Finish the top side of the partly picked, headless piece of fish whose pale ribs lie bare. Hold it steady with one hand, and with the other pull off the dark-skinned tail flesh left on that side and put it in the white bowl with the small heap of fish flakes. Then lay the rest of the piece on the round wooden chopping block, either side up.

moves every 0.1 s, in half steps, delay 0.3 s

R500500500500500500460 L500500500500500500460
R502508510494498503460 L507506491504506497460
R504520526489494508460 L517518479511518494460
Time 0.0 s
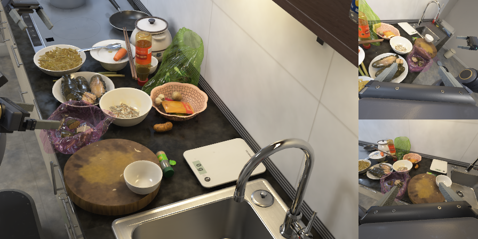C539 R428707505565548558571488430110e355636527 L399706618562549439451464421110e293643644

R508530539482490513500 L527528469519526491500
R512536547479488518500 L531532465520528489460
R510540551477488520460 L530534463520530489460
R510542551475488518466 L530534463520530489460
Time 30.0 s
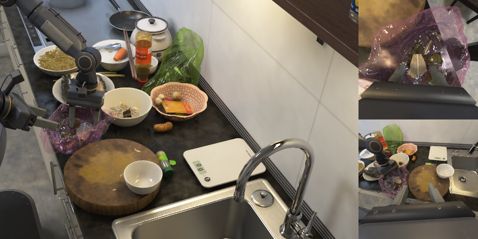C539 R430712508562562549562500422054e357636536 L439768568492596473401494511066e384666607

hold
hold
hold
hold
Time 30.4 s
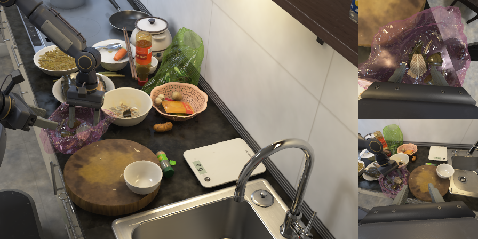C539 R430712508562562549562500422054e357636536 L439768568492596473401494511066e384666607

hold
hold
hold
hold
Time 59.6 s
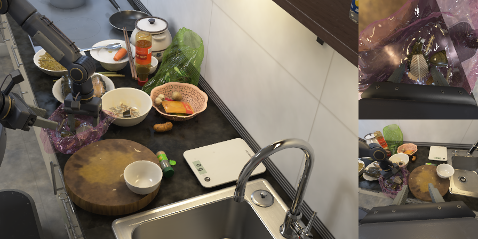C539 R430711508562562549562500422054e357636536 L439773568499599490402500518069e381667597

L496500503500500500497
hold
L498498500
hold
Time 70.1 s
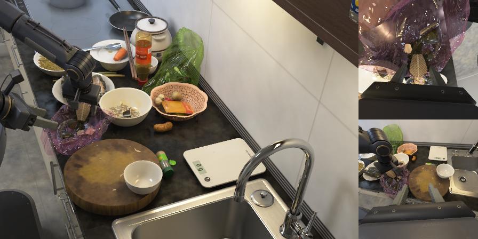C539 R430711508562562549562500422054e357636536 L438757577493594532402488516060e375669583

hold
hold
hold
hold
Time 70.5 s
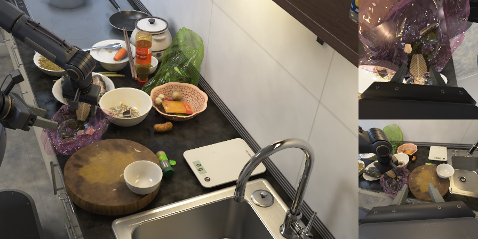C539 R430711508562562549562500422054e357636536 L438757577493594532402488516060e375669583

hold
hold
hold
hold
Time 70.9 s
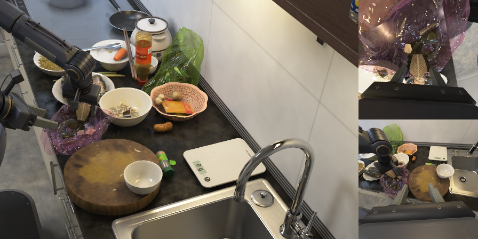C539 R430711508562562549562500422054e357636536 L438757577493594532402488516060e375669583

hold
hold
hold
hold
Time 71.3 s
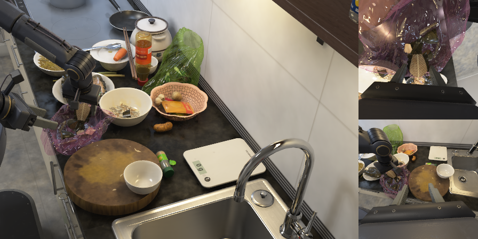C539 R430711508562562549562500422054e357636536 L438757577493594532402488516060e375669583

hold
hold
hold
hold
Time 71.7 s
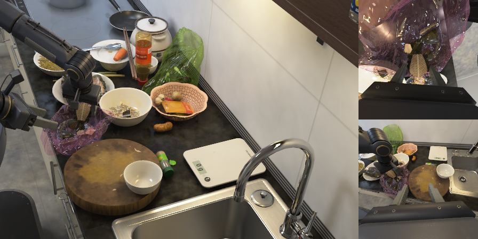C539 R430711508562562549562500422054e357636536 L438757577493594532402488516060e375669583

hold
hold
hold
hold
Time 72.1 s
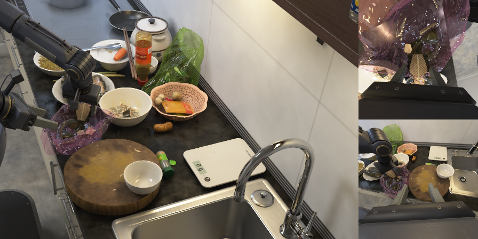C539 R430711508562562549562500422054e357636536 L438757577493594532402488516060e375669583

hold
hold
hold
hold
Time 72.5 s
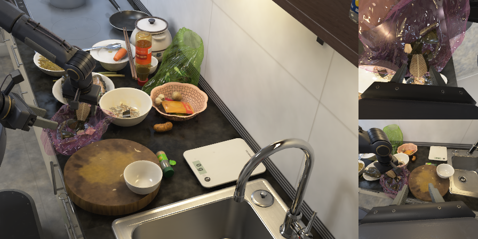C539 R430711508562562549562500422054e357636536 L438757577493594532402488516060e375669583

hold
hold
hold
hold
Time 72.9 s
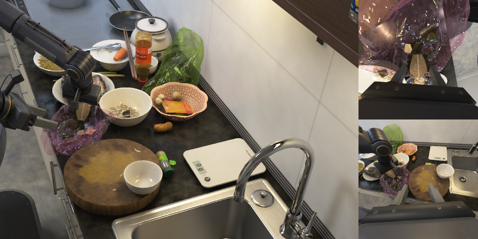C539 R430711508562562549562500422054e357636536 L438757577493594532402488516060e375669583

hold
hold
hold
hold
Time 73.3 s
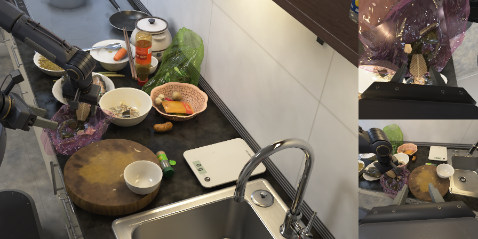C539 R430711508562562549562500422054e357636536 L438757577493594532402488516060e375669583

hold
hold
hold
hold
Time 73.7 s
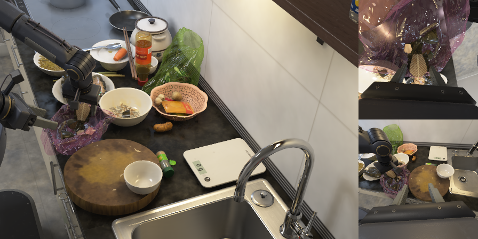C539 R430711508562562549562500422054e357636536 L438757577493594532402488516060e375669583

L499478496489496498500
L500456490477494496500
L502440486468492493500
L503438483466490491500
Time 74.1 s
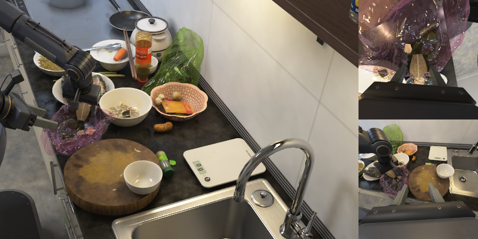C539 R430711508562562549562500422054e357636536 L438757577493594532402488516060e375669583

L508442476468484491500
L511450466470480493500
L517462455475476494500
L522478448479472493500
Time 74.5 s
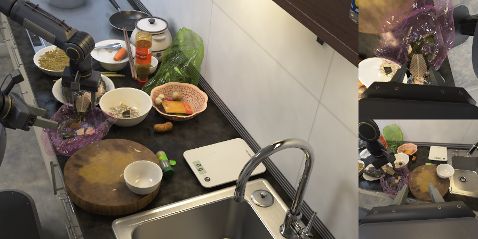C539 R430711508562562549562500422054e357636536 L439746574496599512401495512060e372660592

L527490439483468495500
L528498437485466496500
L530504434487466496500
L530504434487464496500
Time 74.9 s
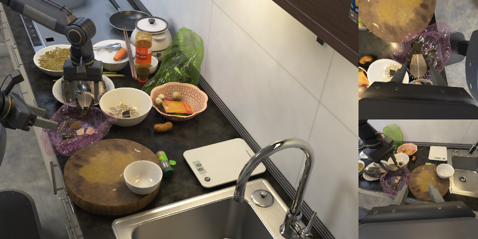C539 R430711508562562549562500422054e357636536 L443738565501600493400500494060e371658595

L530504436489466496500
L530506436489466496500
L529520439489468496500
L529534439491470497500
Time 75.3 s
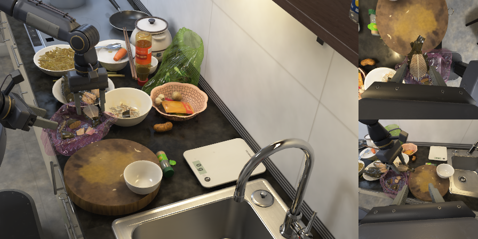C539 R430711508562562549562500422054e357636536 L449738553505599486404501473060e375665589

L523550452496476499500
L517560465498484500500
L510564476500490500500
L507560481502494500500
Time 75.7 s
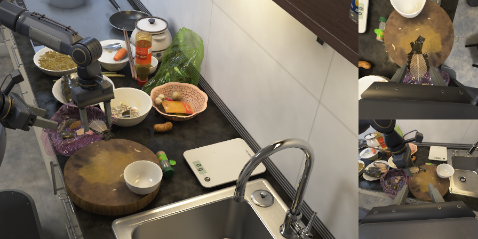C539 R430711508562562549562500422054e357636536 L456743537512597480415500447060e379674582

L504546487502496500500
L501532494
L500522500
L498516500500500500516
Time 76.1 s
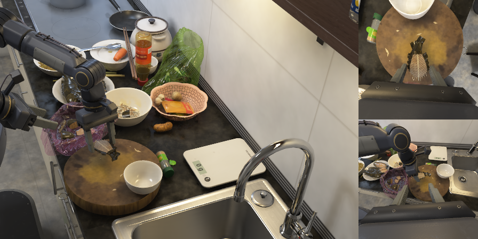C539 R430711508562562549562500422054e357636536 L459756531514597482420500440060e383685577

L498510500
hold
hold
L496496503
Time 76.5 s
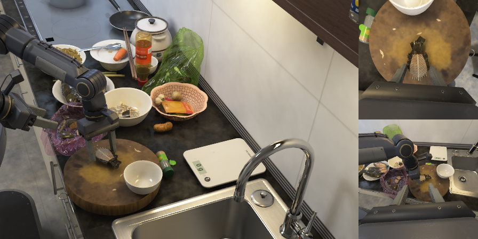C539 R430711508562562549562500422054e357636536 L460762530514597482421500439060e384689576

hold
hold
hold
L498476500498508498500
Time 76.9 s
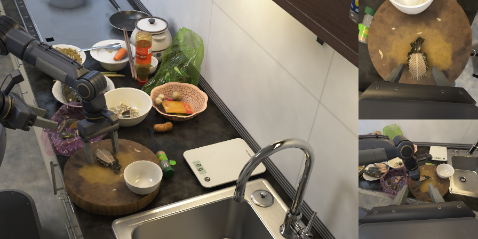C539 R430711508562562549562500422054e357636536 L460763530513598482421500439076e384689576

L496452501497516496500
L495440505497524496500
L491442506497530494460
L489450510499534494460
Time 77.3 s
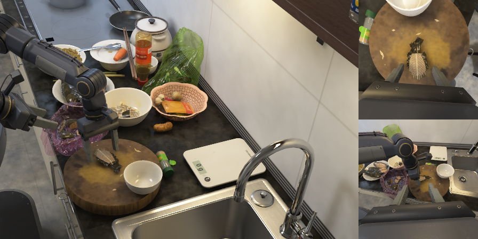C539 R430712508562562549562500422054e357636536 L460759530514597481418500442076e384688576

L485462510501536494460
L486474512503536493500
L486474514503536493460
L484476515503534493460
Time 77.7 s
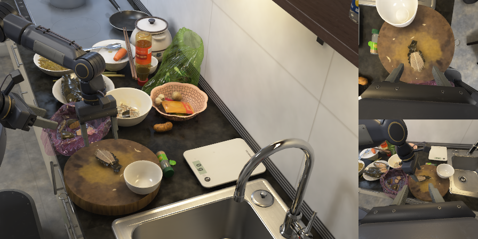C539 R430711508562562549562500422054e357636536 L459748531513597477408503462071e382681580

L484478515503534493464
L483482517505536493500
L481484519505536493500
L479486520503534491500
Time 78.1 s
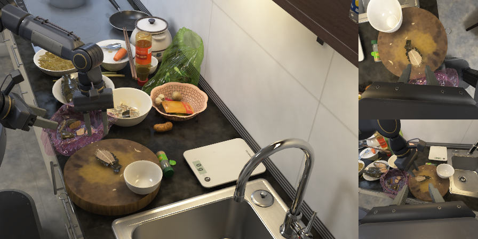C539 R430711508562562549562500422054e357636536 L456744534511596476401508487036e381675583

L479490522503534491500
L476494524503534493500
L474496527503536493500
L472498529503536493500
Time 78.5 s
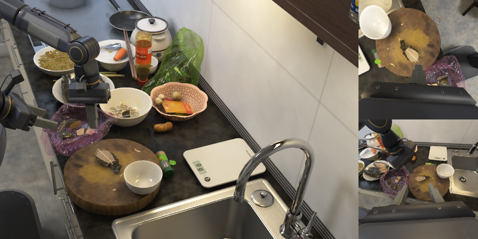C539 R430711508562562549562500422054e357636536 L452741538510596476402514514000e378669587

L470500529503536493500
L471502531503536493500
L472504529503534493500
L474510529505534493500
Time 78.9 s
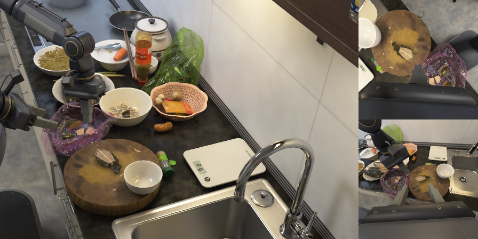C539 R430711508562562549562500422054e357636536 L447740543509597475410518539000e376663593

L476514526505536493500
L478518524503534493500
L479522522503534493500
L483530517503536493500
